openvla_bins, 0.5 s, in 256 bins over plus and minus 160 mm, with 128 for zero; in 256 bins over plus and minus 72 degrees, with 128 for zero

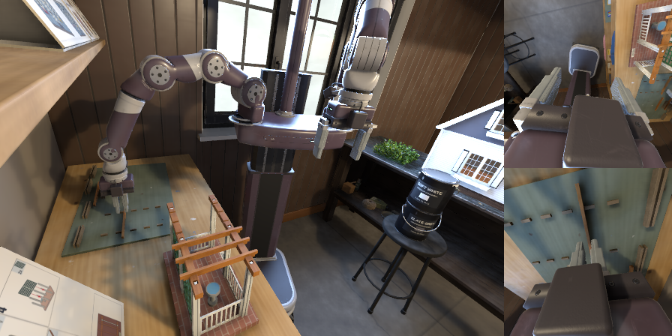R -457 140 792, -11 88 45, -91 9 -40, 14. L 215 -38 571, -11 88 46, -98 -3 -17, 94. Base. Camera 1448, 11 -88 -46

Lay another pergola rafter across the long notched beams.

124 155 144 129 128 129 39 128 128 128 128 128 128 255 128 128 128
